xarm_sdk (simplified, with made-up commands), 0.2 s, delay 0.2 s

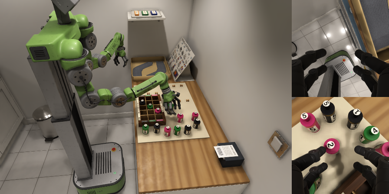R 633 -140 110, 35 -35 -87, -69 -72 1, 54, tips 18 -35 147, 18 35 146, -18 34 147, -18 -35 146. L 310 524 137, 0 -1 -100, 85 -52 0, 54, tips 18 35 147, 18 -35 146, -18 -35 146, -18 35 147. Base. Camera 277 -1020 992, 13 76 -63, 99 -17 0
right.set_servo_cartesian([632.7, -140.0, 110.5, 179.6, -29.7, -43.7])
right.set_gripper_position(363)
right.move_thumb(18.4, -34.9, 147.0)
right.move_index(18.4, 35.0, 146.4)
right.move_middle(-18.4, 34.5, 146.6)
right.move_ring(-18.4, -35.0, 146.4)
left.set_servo_cartesian([309.8, 524.2, 137.3, 180.0, 0.4, 58.5])
left.set_gripper_position(363)
left.move_thumb(18.4, 35.0, 146.6)
left.move_index(18.4, -34.9, 146.2)
left.move_middle(-18.4, -35.1, 146.1)
left.move_ring(-18.4, 35.2, 146.7)
base.move(0.0, 0.0, 0.0)

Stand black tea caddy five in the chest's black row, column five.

right.set_servo_cartesian([686.9, -169.0, 111.0, 180.1, -30.1, -26.0])
right.set_gripper_position(366)
right.move_thumb(18.4, -35.1, 147.0)
right.move_index(18.4, 35.3, 146.5)
right.move_middle(-18.4, 35.3, 146.6)
right.move_ring(-18.4, -35.1, 146.5)
left.set_servo_cartesian([309.2, 524.4, 137.3, 180.0, 0.3, 58.5])
left.set_gripper_position(365)
left.move_thumb(18.4, 34.3, 146.6)
left.move_index(18.4, -35.1, 146.2)
left.move_middle(-18.4, -35.3, 146.2)
left.move_ring(-18.4, 34.8, 146.1)
base.move(0.1, -0.1, 0.0)
